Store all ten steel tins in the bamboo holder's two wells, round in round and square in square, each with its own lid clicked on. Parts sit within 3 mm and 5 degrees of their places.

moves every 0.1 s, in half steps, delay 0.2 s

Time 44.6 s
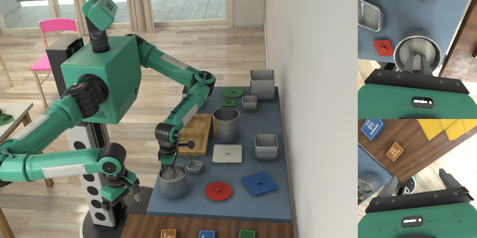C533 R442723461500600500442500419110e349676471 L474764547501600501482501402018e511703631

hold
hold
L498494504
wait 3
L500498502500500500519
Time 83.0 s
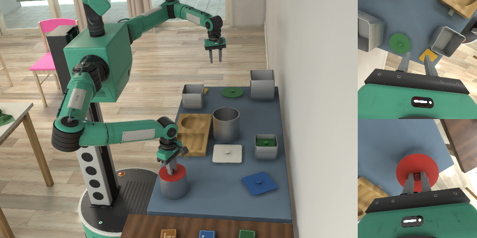C533 R473759547500600499442500418018e395674505 L534724732500600500400500490037e476666804

R515410529
R524396547
R534404561
R545420571
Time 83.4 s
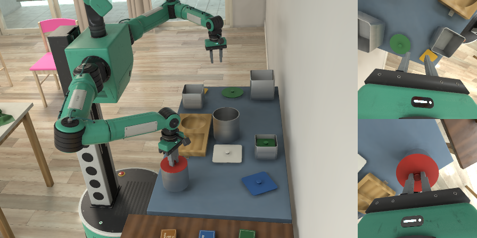C533 R477744553500600500442500419018e398672505 L534723731500600500400500490037e475665804

R552434576e591476516
R553446582e598470523
R554454586
R554462588
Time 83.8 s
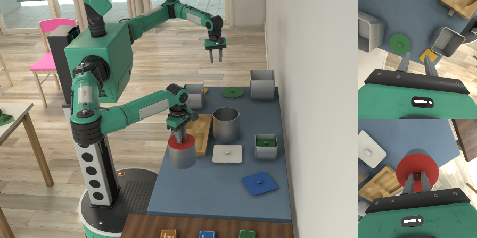C533 R488730569500600500442500419018e417667509 L534723731500600500400500490037e475665804

R558466589
R558474589
R557476591e598480557
R557478591e593480563
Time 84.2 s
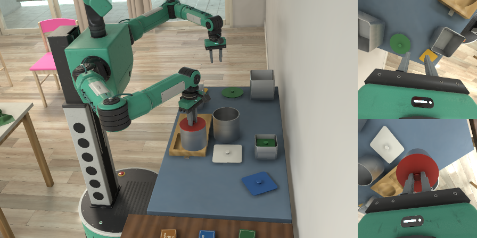C533 R501724588500600500442500419018e439663518 L534723731500600500400500490037e475666804

R558476589e588484568
R557478591e585490573
R558480589e580492579
R556484589e573490582
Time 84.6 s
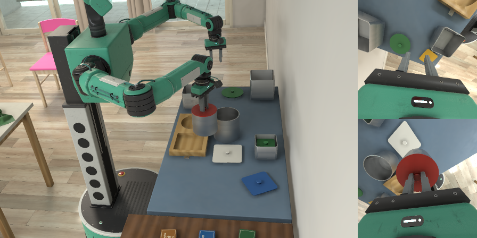C533 R514720608500600500442500419018e459659533 L534723731500600500400500490037e475665804

R552486584e563490580
R541492566
R527498543
R511498518
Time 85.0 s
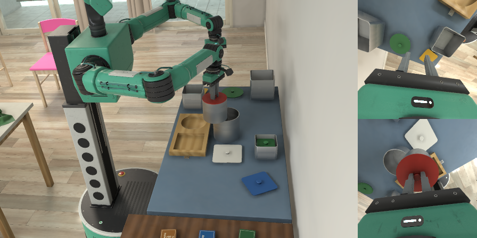C533 R526718626500600499442499419018e472657549 L534723732500600500400500490037e475665804

hold
R497496495
hold
hold
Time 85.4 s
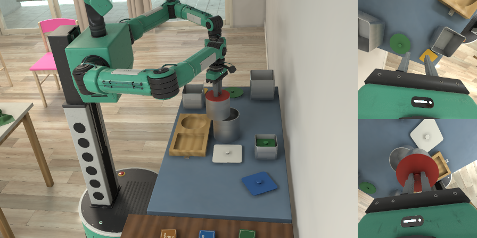C533 R527719629500600500442500419018e474658552 L534723731500600500400500490037e475665804

hold
R498496498
hold
R496496497
hold
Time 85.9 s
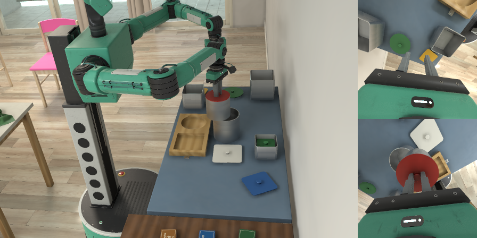C533 R528719628500600499442500419018e474658552 L534723732500600500400500490037e475665804

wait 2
R506496511
R518498525
R531502544
R537508553
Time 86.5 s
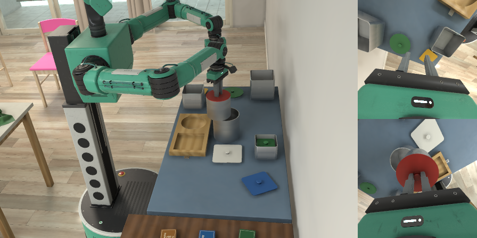C533 R530719631500600500442500419018e476658555 L534723731500600500400500490037e475665804

R533514546
R521520530
R508528514
R498534502
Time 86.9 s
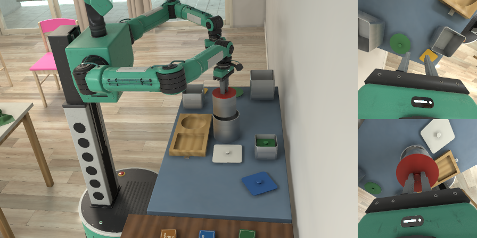C533 R537723641500600499442500419018e482661565 L534724732500600500400500490037e475665804

R496534497
R498536498
R498540500
R498542498
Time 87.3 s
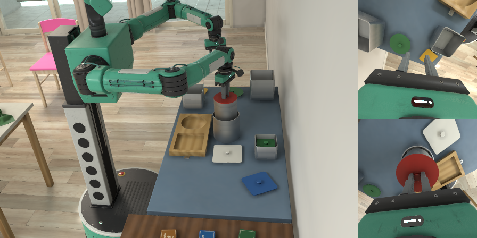C533 R537732641501600499442500419018e483666566 L534723731500600500400500490037e475665804

R496552497
R496566497
R496572499
R498568500e504538513
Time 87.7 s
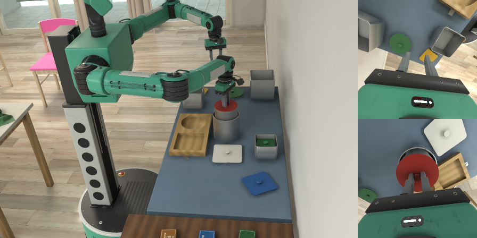C533 R538745641501600499442500419018e483673567 L534723732500600500400500490037e475665804

R498550500e505526515
R496532497e503518509
R496512497e501510504
Re501506504
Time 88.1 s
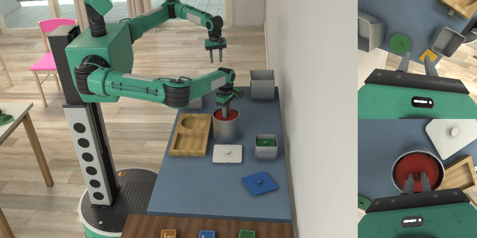C533 R538758641500600499442500418018e484679568 L534723732500600500400500490037e475665804

hold
hold
R498500500500500500519 L489514506500504500500
L479532517500508500500
